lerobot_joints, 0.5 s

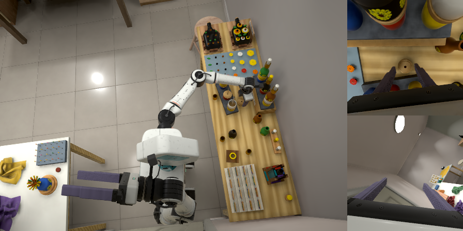R joints 156 -3 -15 31 10 69 -120, -105 -147 1023, -97 8 24, -20 36 -91, 128. L joints 82 58 -91 66 -91 81 22, 524 472 42, 0 0 -100, 24 -97 0, 66. Torso joints 310. Base. Camera 224 -209 1694, -10 33 -94, 99 0 -10
{"right_j1.pos": 156.1, "right_j2.pos": -3.3, "right_j3.pos": -14.7, "right_j4.pos": 30.9, "right_j5.pos": 9.9, "right_j6.pos": 69.1, "right_j7.pos": -120.5, "right_grip.pos": 100, "left_j1.pos": 81.7, "left_j2.pos": 58.2, "left_j3.pos": -90.9, "left_j4.pos": 66.2, "left_j5.pos": -90.9, "left_j6.pos": 81.0, "left_j7.pos": 21.9, "left_grip.pos": 52, "t1.pos": 310.4, "forward.pos": 0.0, "left.pos": 0.0, "turn_left.pos": 0.0}

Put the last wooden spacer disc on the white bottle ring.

{"right_j1.pos": 156.1, "right_j2.pos": -3.3, "right_j3.pos": -14.7, "right_j4.pos": 31.0, "right_j5.pos": 9.9, "right_j6.pos": 69.1, "right_j7.pos": -120.4, "right_grip.pos": 100, "left_j1.pos": 78.8, "left_j2.pos": 57.2, "left_j3.pos": -91.2, "left_j4.pos": 64.7, "left_j5.pos": -91.1, "left_j6.pos": 77.9, "left_j7.pos": 21.4, "left_grip.pos": 52, "t1.pos": 310.5, "forward.pos": 0.0, "left.pos": 0.0, "turn_left.pos": 0.0}
